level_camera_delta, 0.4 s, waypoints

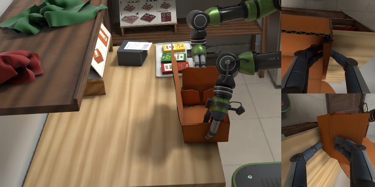R 159 831 1428, -5 56 -83, -3 -83 -56, 30, tips 0 -25 146, 12 23 146, -12 23 147. L 149 876 1144, -31 95 0, -5 -2 -100, 3, tips 0 5 144, 12 -15 146, -12 -15 146. Base. Camera 912, -4 52 85, 100 8 0

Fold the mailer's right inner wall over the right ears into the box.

R496498446518500499501t500500500i500501500m500500500 L500500500500500500497t500473482i500524489m500524489 B500500500
